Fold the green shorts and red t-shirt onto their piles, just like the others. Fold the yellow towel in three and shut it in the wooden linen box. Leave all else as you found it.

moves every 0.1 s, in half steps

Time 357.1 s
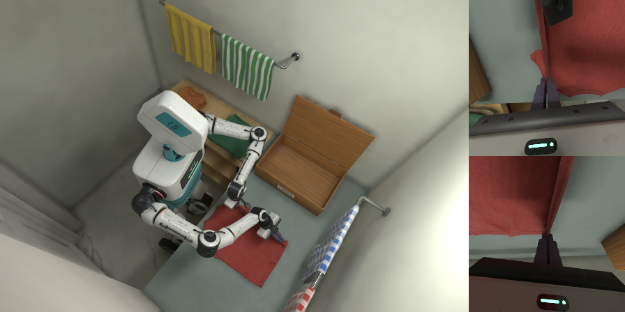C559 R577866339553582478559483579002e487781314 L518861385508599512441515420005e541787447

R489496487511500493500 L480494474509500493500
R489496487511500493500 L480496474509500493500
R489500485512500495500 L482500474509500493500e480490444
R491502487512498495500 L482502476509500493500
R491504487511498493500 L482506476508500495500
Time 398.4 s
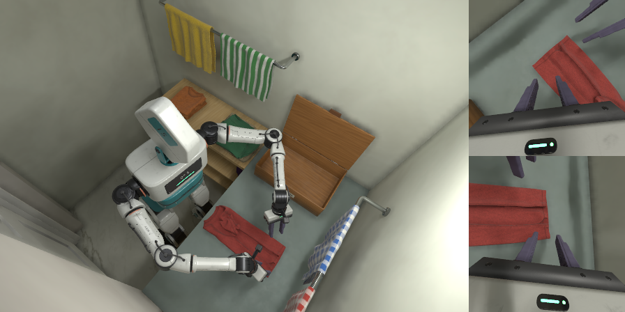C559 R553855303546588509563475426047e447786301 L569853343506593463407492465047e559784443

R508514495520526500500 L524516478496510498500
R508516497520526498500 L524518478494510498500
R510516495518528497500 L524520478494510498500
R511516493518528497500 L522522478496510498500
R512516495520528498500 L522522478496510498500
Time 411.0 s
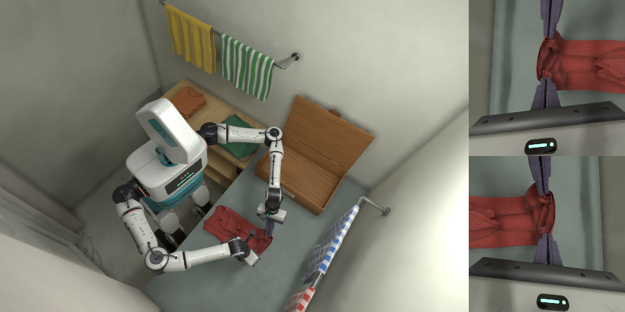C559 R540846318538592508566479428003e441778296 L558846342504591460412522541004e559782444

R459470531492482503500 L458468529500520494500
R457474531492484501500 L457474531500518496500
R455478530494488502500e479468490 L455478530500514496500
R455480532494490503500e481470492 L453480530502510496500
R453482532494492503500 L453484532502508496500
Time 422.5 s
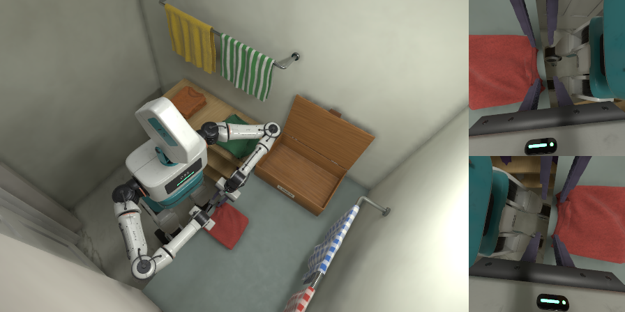C559 R475862367496594534578524443034e429782289 L491862388460591489422473557035e558789457

R511458489496500498500 L515460493500500496500
R513462485494500498500 L519464491501500492500
R518466479492500495500e502466504 L525468488499502490500
R524472474492500495500 L529472484499502488500
R526476472492498495500 L534476483499500488500
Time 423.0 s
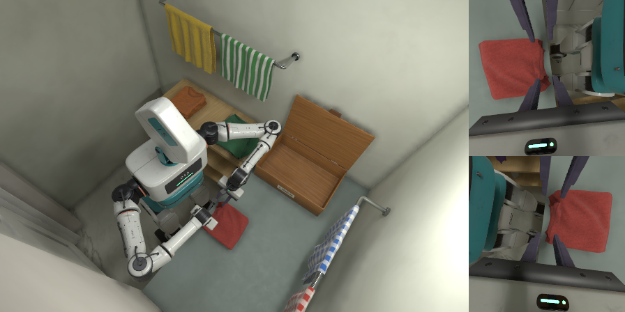C559 R480851361499596528579518441034e428774289 L497851385469594489421481558035e559783456

R529480470492498495500 L536480481499500488500
R531484468492500495500 L538484481499502488500
R531486468492500495500 L536486481499502490500
R529490466492500497500 L538490479497500490500e500484496
R529494468492500497500 L538492481499500490500
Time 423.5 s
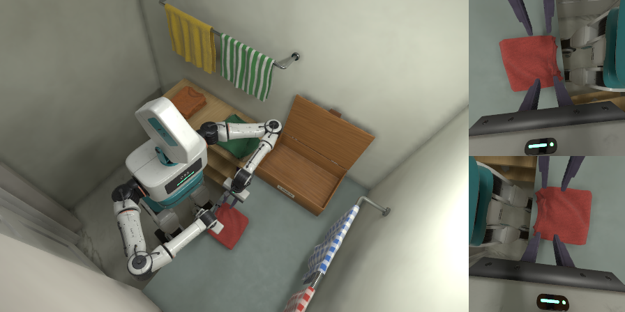C559 R487847354503597522580511441034e429771290 L507847380478597488420489559035e559779453

R524496474494500498500 L531496485499500492500
R520498480496500498500 L523498486498502494500
R515500485496500498500 L517498491
R509500491 L510500495500500498500
hold
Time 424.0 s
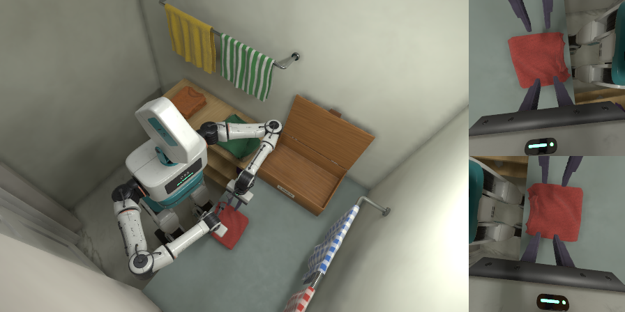C559 R492847348504598518580508441034e430770291 L513847377482598487420493559035e559778452

R502500498
L500500500
R500500500
R500500500
R504500498 L504500496
R510502495500500500503 L509500493
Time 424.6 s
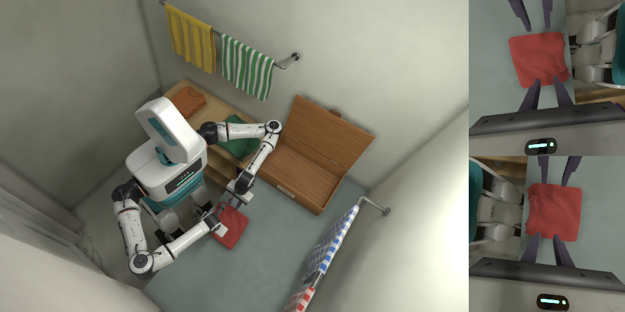C559 R493847348504598518580508441034e430770291 L513847376482598487420493559035e559778452

R519504490500498500500 L513502487
R527506484500498500504 L520506482500498500504
R536508481 L528510476
R542512477502498500506 L533514471500498502507
R546518474 L535518469
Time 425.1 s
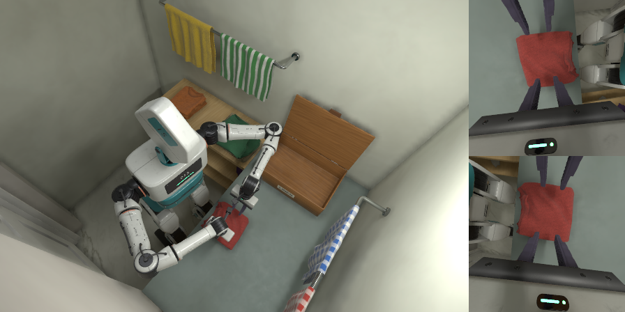C559 R501849344504598519581508442041e434773293 L519849371482597487419492558038e559780449

R546524474500498500503 L535522469502498502506
R542530475500498500500 L533528471
R540534477500498500504 L532534473500498500504e500508480
R534540481500498500500 L528540476500498500500
R530544482500498500500 L524544478500498500500
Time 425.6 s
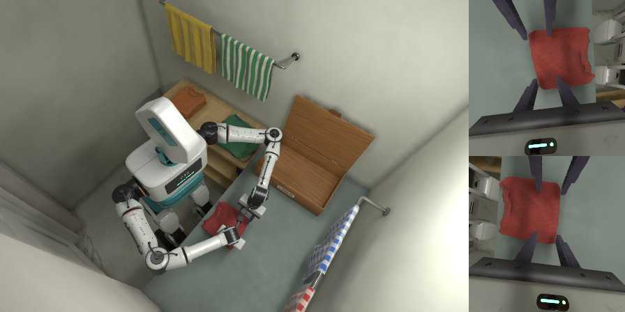C559 R512857337502598520582510444048e442779297 L528857363480597489418490557048e559783443

R521550486 L517550485500498500500
R513552491500500500500 L513550491
R508544495 L508544495
R504536496 L504536496
R502524498 L502524498
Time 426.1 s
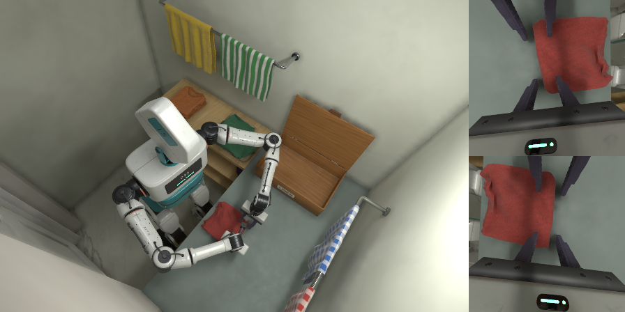C559 R516869335501598521582511444048e445787299 L531869361480597489418490556048e559789441

R502514498e504500502 L502514498
R500506500 L500506500
hold
hold
L500500500
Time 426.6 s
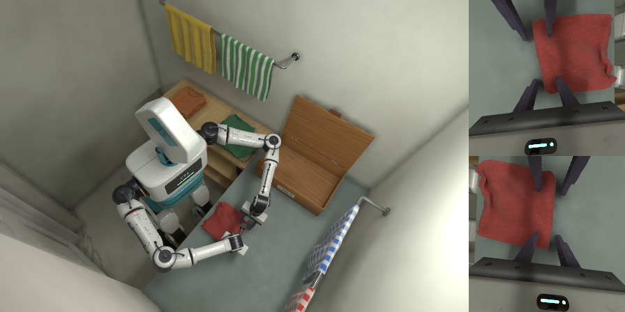C559 R516872335502598520582510444048e445787299 L532872360480597489418490556048e559790440

hold
R500502500 L500504500
R500504500 L498506500
L498506500
R500502500 L498506500
R500504502 L500506500
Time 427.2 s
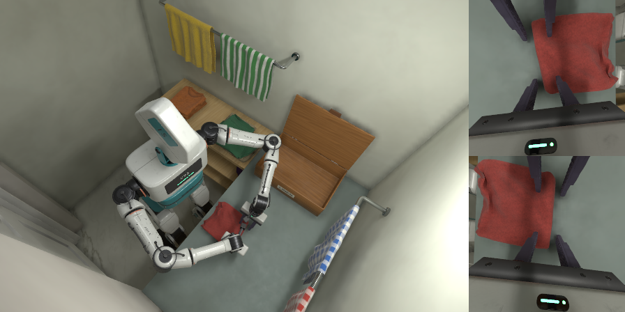C559 R516872335502598520582510444048e446787299 L531873360480597489418490556048e559791440

R500506502 L500506498
R500506502 L498506498
R500506500 L498506500
L498508500
R500502500
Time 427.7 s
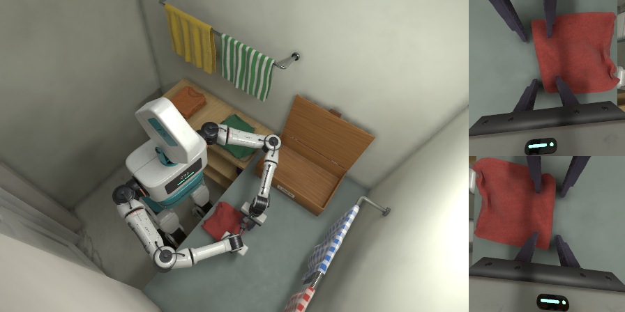C559 R516874335502598520582510444048e446788300 L531874360480597489418490556048e559792440

R500504502 L500504500
L500504500
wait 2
L500504500
R502502500 L500506500
R502504500
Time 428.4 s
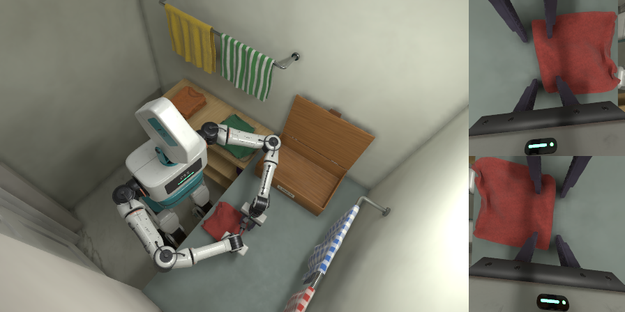C559 R516874335502598520582510444048e446788300 L531875360480597489418490556049e559792440

hold
R500504500 L498506500
R500504500
R500504500
R500504502 L500506500
R500506502500500500496 L500506500500500500496
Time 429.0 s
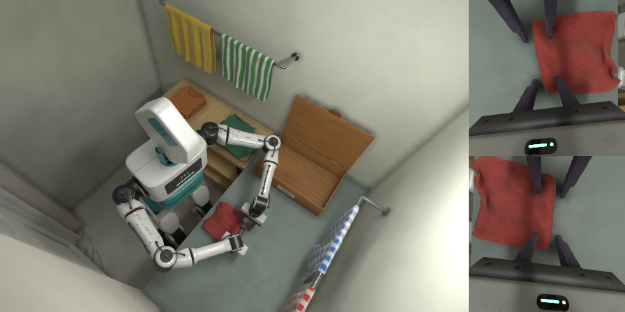C559 R516875335502598520582510444048e446789300 L531875360480597489418490556049e559792439

L498506500
R498506502500500500493 L496506502500500500492
R498506504
R498506502500500498496 L494506502498500500489
R498506504 L496506502
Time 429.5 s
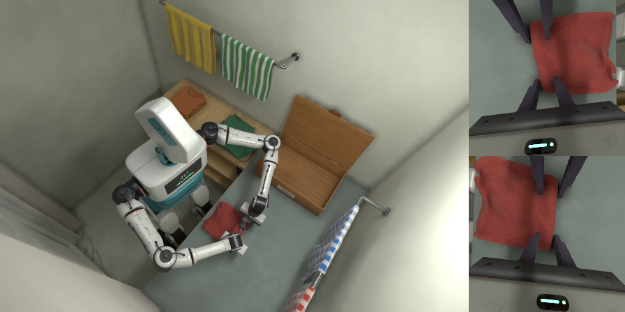C559 R515875336501598520582511444037e446789300 L530875360480597489418489556038e559792440

R498506502500500500496 L498508502500500500495
R498508504 L498508502500500500500
R498508504500500498494 L498506502500500500496
R496506504
R498508502500502500497 L498508502498500498496
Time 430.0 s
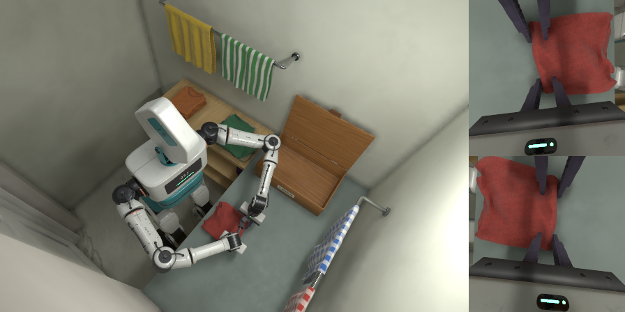C559 R514875337502598521583510445025e445788299 L529875361479597489418489556026e559792440

R498508502 L496508502
R498508504500500500495 L498506502500500500495
R496508504 L496508504
R496508502500500498496 L496508502500500500496
R496508504 L496506504
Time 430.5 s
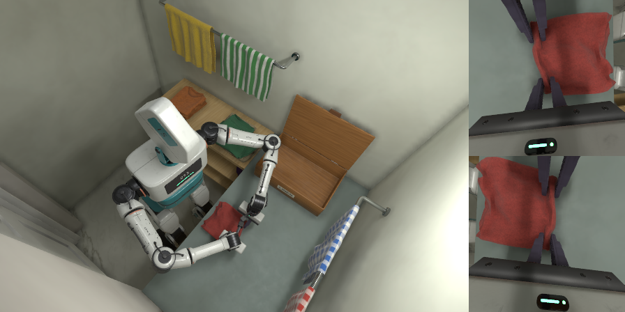C559 R514875337502598520583510444018e445788299 L528874362480597488418490556019e559792441

R496510504500500500491 L496508504500500500491
R498510502500500502491 L496508504500500500491
R498510500500500500495 L500508502500500500495
R498510500500502500495 L500508502500500500495
hold
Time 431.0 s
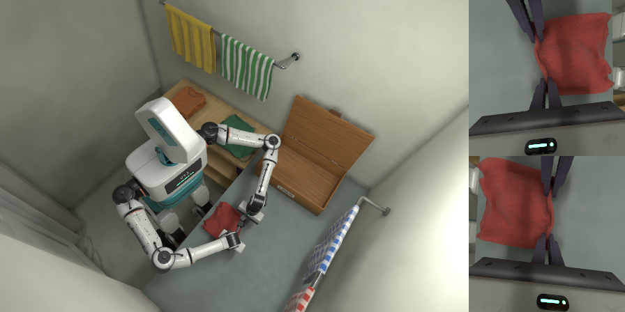C559 R513875338502598520582510444008e444788299 L528874362480597488418490556008e559792441

hold
hold
R498504500 L500504502
R498498500 L500498502
R496486502 L498488504
R496472502 L498476504
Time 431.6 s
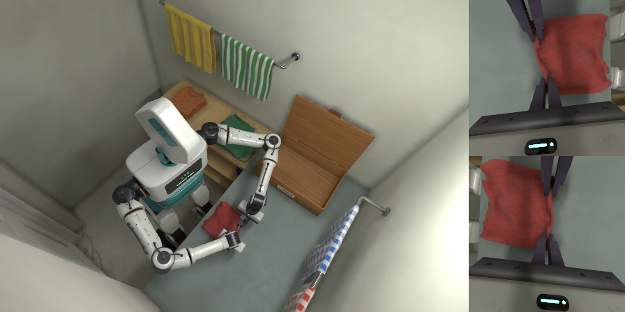C559 R513872338502598520582510444007e444787298 L527872362480597488418490556007e559791442

R496458502 L498462504
R496450502 L496452504
R494444503498500500500 L496450504500500498500
R494444503498500498500 L496448504
R494444503496500496500 L496448504498500496500e502472506
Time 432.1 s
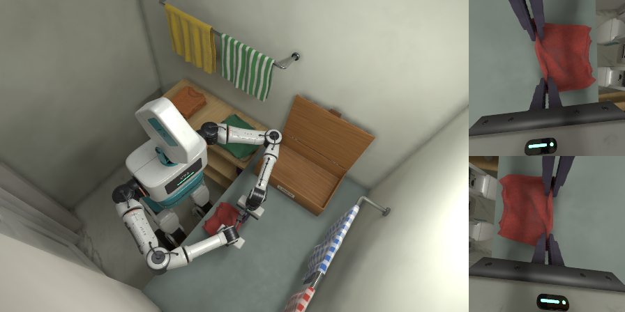C559 R511858339503598519582508444007e442780296 L526859363482598487418492556007e559786443

R494444503497502494500 L498448502497502494500e502468506
R492444503495502494500 L498448500495502494500
R490446503495502494500 L496448502495502494500
R492444503495502494500 L496448502497502492500
R492444503495502494500 L496448500497502492500
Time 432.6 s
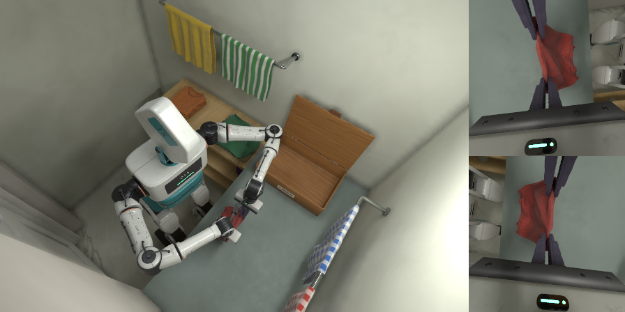C559 R509844340510599514582500442007e437770294 L526846364488598483418500558007e559779445

R492444503497502494500 L496446498495502494500
R494444502497502494500 L498446498495502494500
R496444498493502491500 L498446496495502492500
R498444494491502489500e482460503 L498446494493504489500e496466500
R499444490489504487500 L501444488489504487500
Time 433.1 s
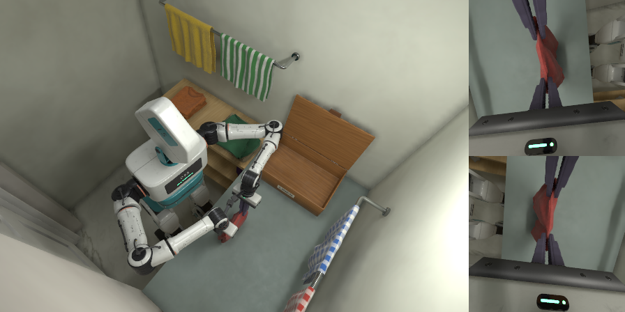C559 R508828339518598508580490441007e432760294 L525830363495597478420510559007e559771446

R501442488487506485500 L503444484487504485500
R501444484487506485500 L504446480487506483500
R500446480487504485500 L502446476487506483500
R498446476487504485500 L502446472487506483500
R498446474487506485500 L504448470487506483500
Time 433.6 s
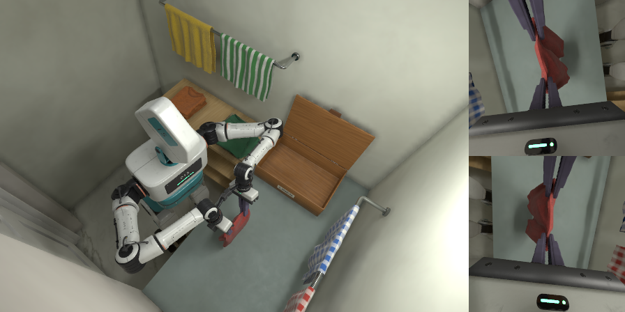C559 R508811334534594494574469440007e425751294 L526814356510593465427531561007e557764444

R498448474487506485500 L504450470487504485500
R500452474487506485500 L504452470487504487500
R500460476489504487500 L504460472489504487500
R499468482491504491500 L504468478491504489500e493480493
R501478486495502494500e486486505 L503478484495502494500
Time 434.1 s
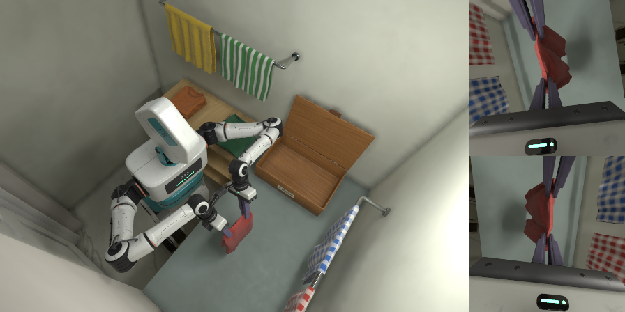C559 R508800328544588483566455440007e418746294 L527803349519588455434545560007e556758440

R501488492496500496500 L503486490496502496500
R500496496
R500498498
hold
hold
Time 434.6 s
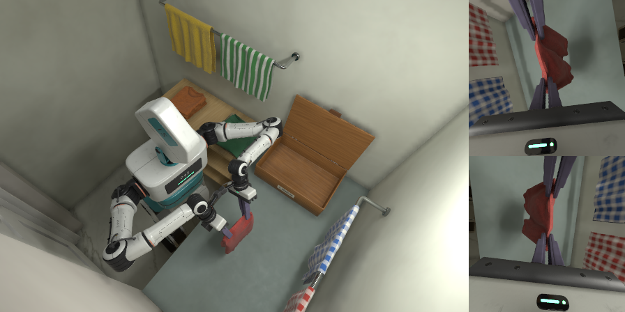C559 R508799327545587482566454441007e417745295 L527802348520587455435546560007e555757440

hold
hold
hold
hold
hold
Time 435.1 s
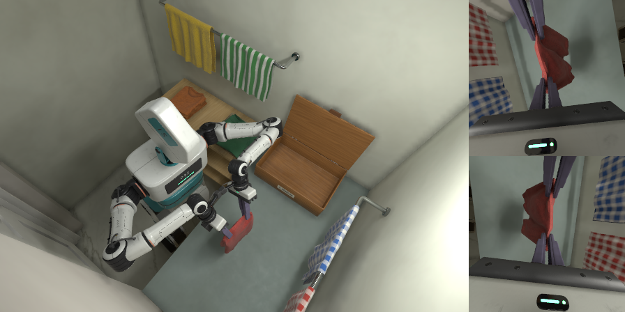C559 R508799327545587482566454441007e417745295 L527802348520587455434546560007e555758440

hold
hold
hold
hold
hold
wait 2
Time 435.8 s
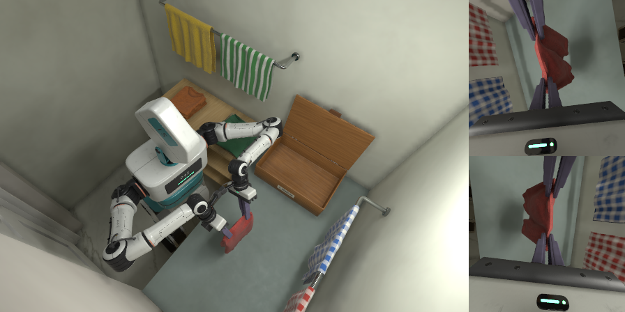C559 R508799327545587482566454441007e417745295 L527802348520587455434546560007e555758440

B496500505
B487500514
B477499526
R498496506 B467499537
R500498504 L498498504 B457498547
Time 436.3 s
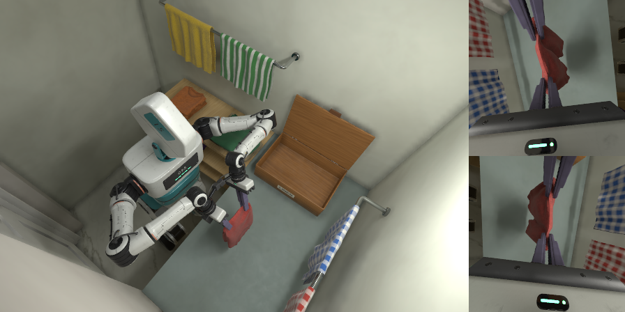C559 R507799339546588486570454446007e418745300 L525802361523587456430546555007e546758455

L500498504 B449498555
B443497562
R498498502 B439496568
B436496572
L500500500500498500500 B435496573
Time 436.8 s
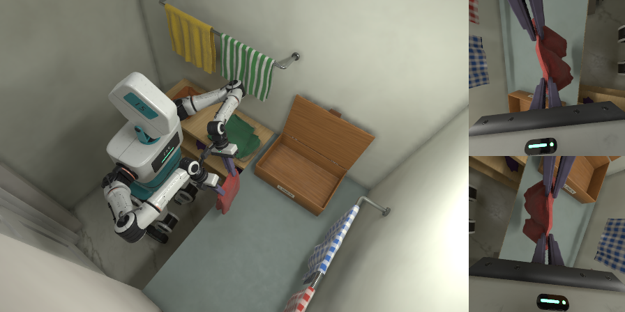C559 R498799379548588497581454464007e421745320 L509802405533587463419546537007e507758501

B435495573
B437495571
B440496567
B446497561
B452498553
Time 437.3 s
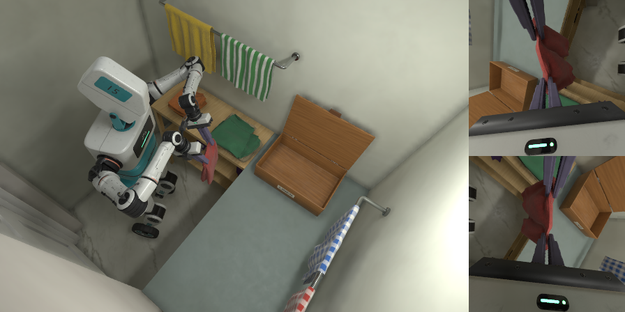C559 R478799415548587509587454485007e418745341 L484802443541587472413546515007e454758538

B460498544
B470499534
L502500496 B480499524
R504502498500500500500 B490500512
R502502496 L502502496 B498500505
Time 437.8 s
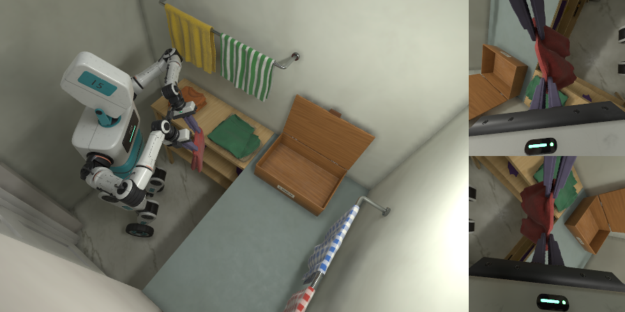C559 R464799433546587515588453497007e415745350 L465801461545587478411546503007e428758550

B502500509
B503500519
L500500504 B504501529
R500498504 B504501538
B505500546
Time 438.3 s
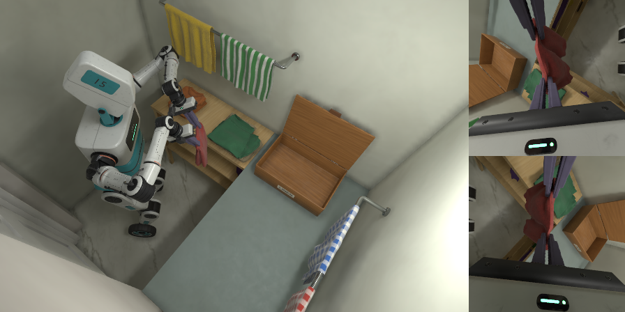C559 R467799441545587519589454503007e425745356 L466802469546587481411546497007e421757556

B507500554
B508500560
L500500502 B509501566
B510501571
B510501575
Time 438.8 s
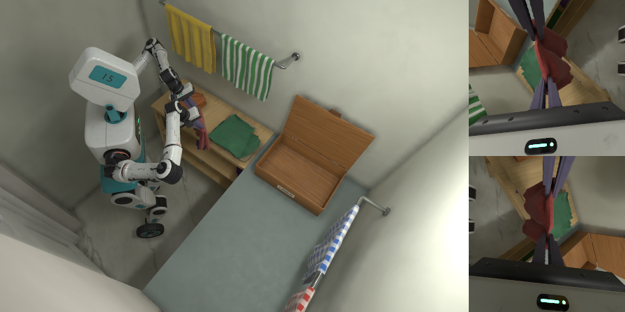C559 R470799471539587529585454525007e450745376 L462802498549587493415546475007e398758570

R500500502500498500500 L500500502 B510501578
B511501579
B511500579
B511500579
B510501577
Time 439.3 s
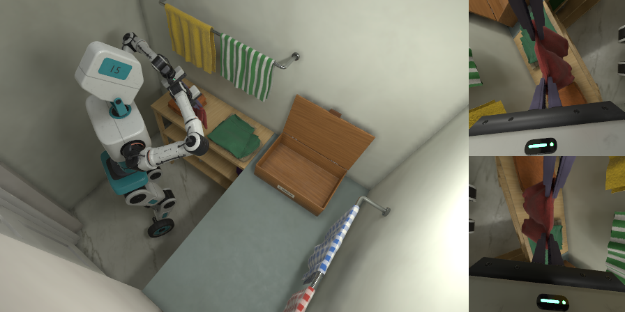C559 R465799503529587539575454548007e473745410 L449802527549587507425546453007e365758579

B510501574
B510501570
R500500498 B509500564
B508500558
B507500551
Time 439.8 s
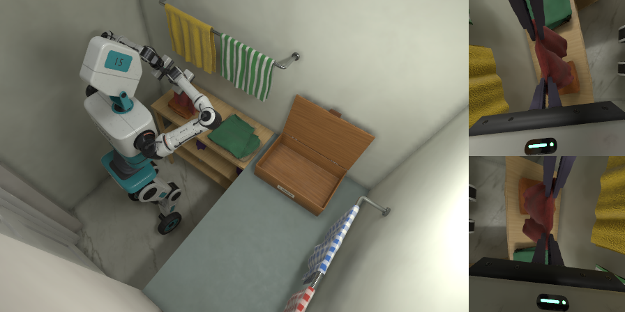C559 R450799533517587546558454567007e484745443 L428802552545587520442546433007e336758578

B506501543
L502500500 B504501534
R502500498 B503500526
B502500516
L502500498 B501500507
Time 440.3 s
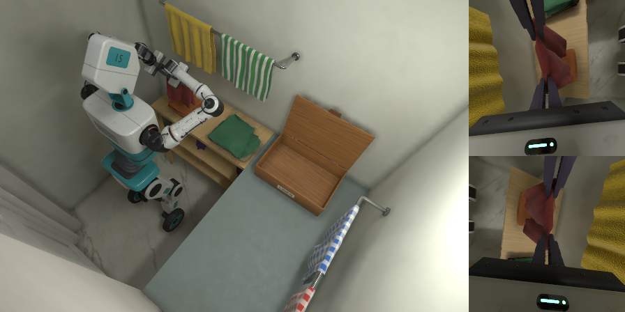C559 R441799545511587547549454574007e486745459 L418802561542587526450546427007e323758576

L502500498
R500498498
hold
hold
hold
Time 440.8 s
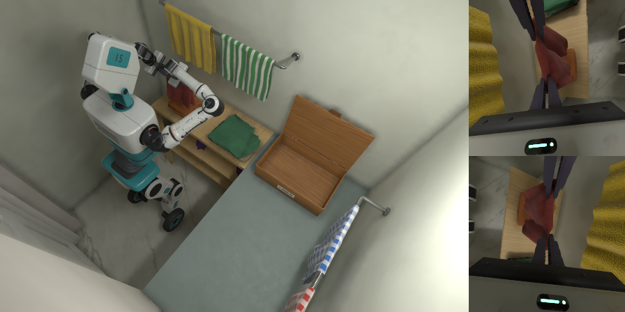C559 R441799545511587547549454574007e486745459 L418802561542587526450546426007e323757576

hold
hold
R502500504502500498500 L502500504502500498500
R503502510504500496500 L503502510504500496500
R507504519509500493500 L506502521511500493500
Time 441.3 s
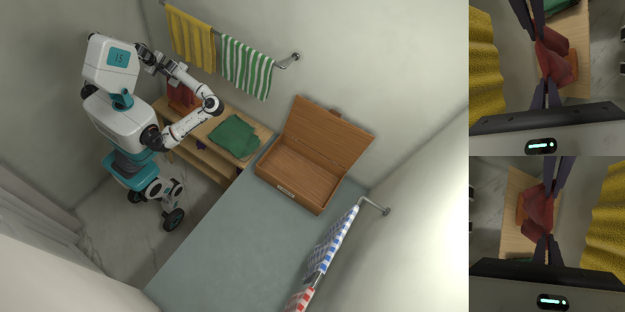C559 R442799546512586549549452573007e486745459 L418802562543586527451548427007e323758576

R510504527515502489500 L510502531515500489500
R515506535519504486500 L515506541519502486500
R519506544524504482500 L518506548523502484500
R520508548526504482500 L520506552526502482500
R522508550526504482500 L522506552526502482500
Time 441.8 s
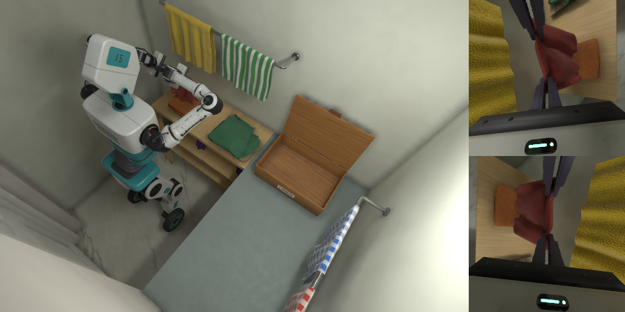C559 R446801556525573563543433560007e484746463 L422803573554573542457567439007e318763577

R524508550526502482500 L522508552526502482500
R524508548524502482500 L524508550523502484500
R524510546519502484500e492512525 L524510550521500486500
R526512548519500486500e494516524 L524512550519498486500
R526512546519500488500e498522522 L524512548517500485500
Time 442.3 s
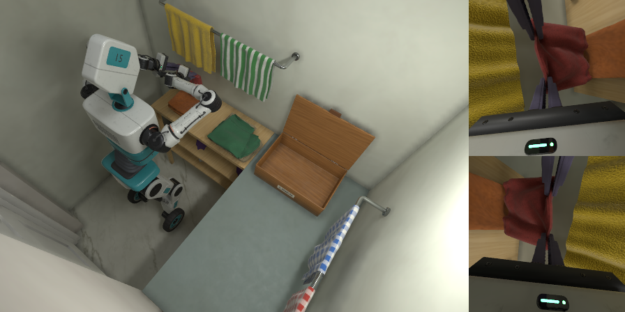C559 R452804570536554576532416544007e483750470 L429806587564554555468584456007e316771578

R527514542517500487500e498524522 L522512546517500487500
R521512536513500489500 L519510538515500489500
R518508530511500491500 L516508529513500491500
R514504519508500495500 L510506519
R509504511504500496500 L507504511504498496500
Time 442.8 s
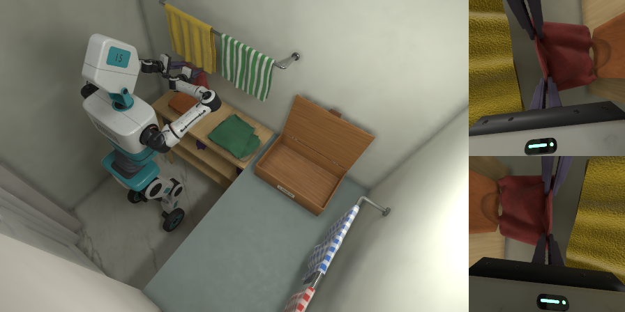C559 R458807579540541582525409534007e482755475 L434809597568542560475591466007e316777579

hold
L500500502
hold
hold
hold
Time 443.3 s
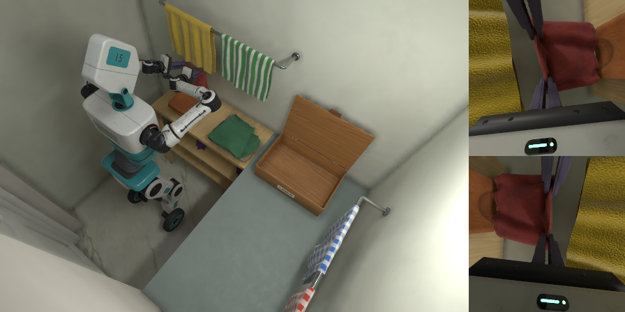C559 R458807580540541582524409534007e482756475 L434809597568540561476591467007e317777579

hold
hold
R502500500
R502502502 L500502502
R504506504502502500500 L502504506
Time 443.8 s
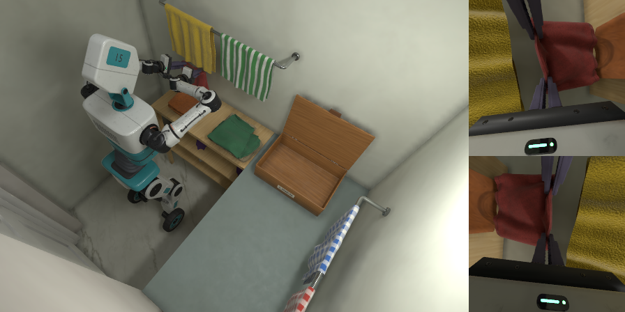C559 R458807580540541582524409534007e482756475 L434809597568540561476591467007e317778579

R507510509 L505508510
R511516511 L509512513
R513520513 L511520515502502500500e506506500
R513528515 L511524515e506506500
R509534511 L507528511500500500500
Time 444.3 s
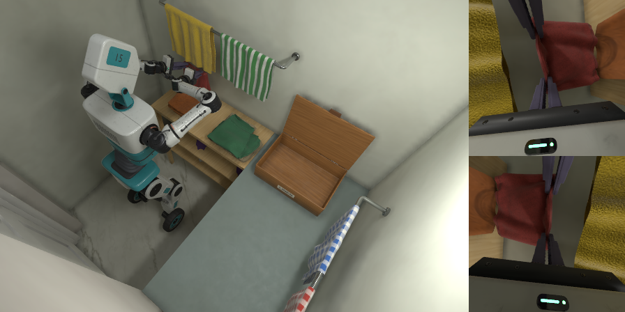C559 R461812583541540582524409533007e482760477 L437813601569540561475591468007e318779579

R504536502498500502500 L502534502496500502500
R495534492496500504500 L495532494496500502500
R487530483494502505500 L487530485494500503500
R482528476494502505500 L482528478494500505500
R480526474496500504500e498498502 L480524476496500504500
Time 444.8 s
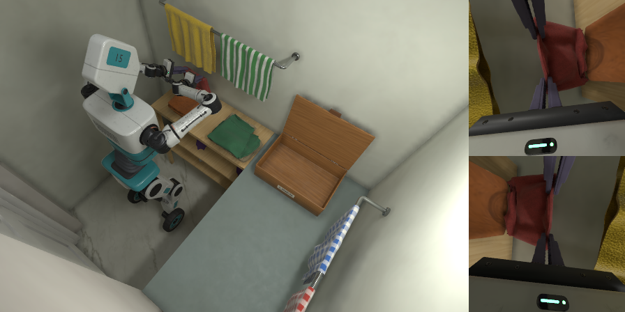C559 R459821581540545580528411537007e483764478 L435822598567545559473589463007e318782579

R480524474496500504500e498498502 L480522474496500504500
R480520472494500503500 L480522474496498504500
R480520472494500503500 L480522474494498503500
R480520472496500504500 L480520472494500503500
R478520472496500504500 L478520474496500506500
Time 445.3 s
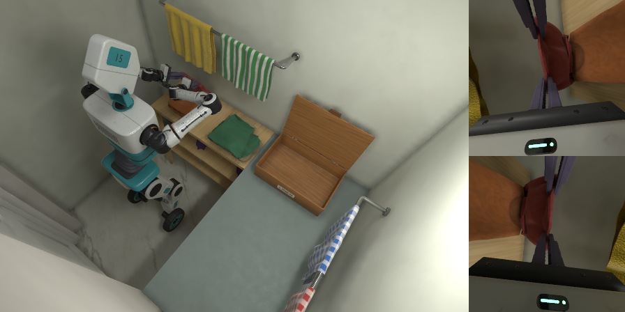C559 R454827574538550578531414541007e483764478 L430827592566549557470586459007e315784579

R480520472496500504500 L478522474496500506500e494498500
R480522472494500503500 L480522474496500504500
R480524472494502503500 L482522474496500504500
R480526474494502503500 L482524474494500505500
R480526474494500503500 L480526476494500505500
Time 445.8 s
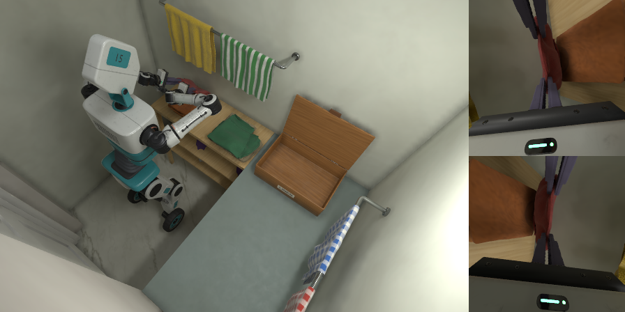C559 R448834565536556575534417545007e483767479 L424834584564555554466583455007e314785579

R482526474494500505500 L480526476494500505500
R482526474494500505500 L482526474494500505500
R482526474494500505500 L482526474494498505500
R480526474492500505500e493502507 L482526476494498505500
R480526474492500503500 L482524476494500505500
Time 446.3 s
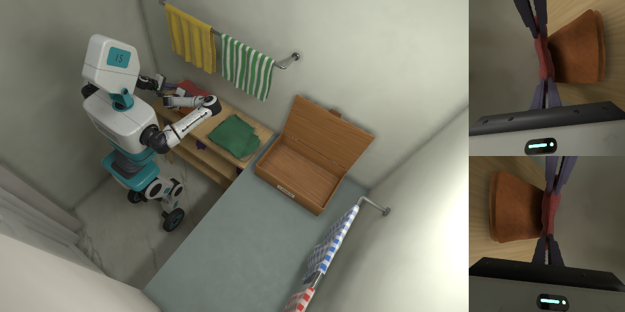C559 R442841558533562571538422550007e482769480 L419841577561562551463578450007e313787579

R480526476494500503500 L480524476492500505500
R480528474494500505500 L480526476492500505500
R482526474492500505500 L482526476494500505500e498504500
R482526474492502505500 L482526474494500505500e502502500
R480526474494502505500 L482524474494500505500
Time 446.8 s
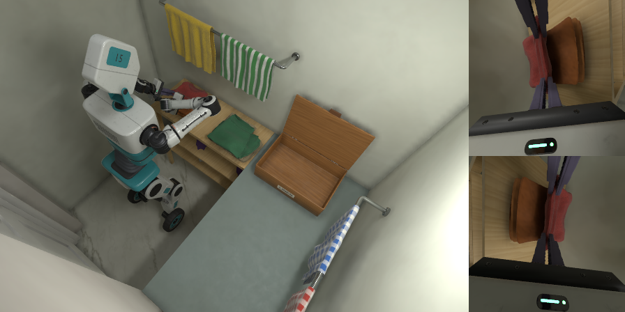C559 R437848551530568567541427555007e481772482 L414848570558567546459573445007e312789578

R480526474494500505500 L482524476494500505500
R482524476494500505500 L482524476494500505500
R486522481494500503500 L484522481494500503500
R489518485496500504500 L487516485496500504500
R491510489 L491510489496500504500
